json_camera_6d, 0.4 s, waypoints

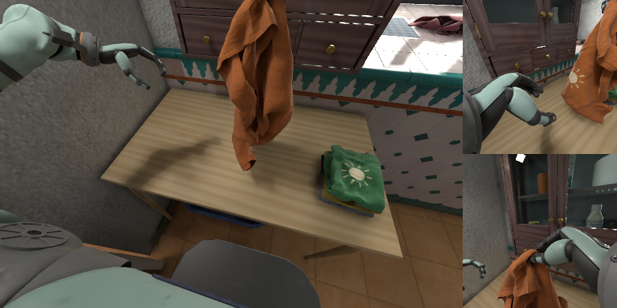R 63 -253 258, -73 8 67, 18 -93 31, 0, tips 14 34 106, 18 44 106, 4 40 106. L -196 -193 426, 64 63 44, -51 78 -37, 46, tips 13 -10 104, 18 -69 105, 4 -68 105. Base. Head 15 48. Camera 1368, -3 -58 -82
{"right": {"position": [0.063, -0.253, 0.258], "rotation": [-0.654, -0.351, -0.670, 0.182, -0.933, 0.311], "gripper": 0.000, "thumb": [0.014, 0.034, 0.106], "index": [0.018, 0.044, 0.106], "middle": [0.004, 0.040, 0.106]}, "left": {"position": [-0.196, -0.193, 0.426], "rotation": [0.572, -0.015, -0.820, -0.511, 0.776, -0.370], "gripper": 0.046, "thumb": [0.013, -0.010, 0.104], "index": [0.018, -0.069, 0.105], "middle": [0.004, -0.068, 0.105]}, "base": [0.000, 0.000, 0.000], "head": [0.262, 0.839]}

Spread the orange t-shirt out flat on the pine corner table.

{"right": {"position": [0.060, -0.253, 0.258], "rotation": [-0.654, -0.351, -0.670, 0.182, -0.933, 0.310], "gripper": 0.000, "thumb": [0.017, 0.069, 0.086], "index": [0.015, 0.021, 0.094], "middle": [0.004, 0.028, 0.098]}, "left": {"position": [-0.200, -0.193, 0.427], "rotation": [0.570, -0.016, -0.822, -0.510, 0.777, -0.369], "gripper": 0.046, "thumb": [0.014, -0.009, 0.104], "index": [0.017, -0.069, 0.104], "middle": [0.004, -0.069, 0.104]}, "base": [0.000, -0.030, 0.000], "head": [0.261, 0.839]}
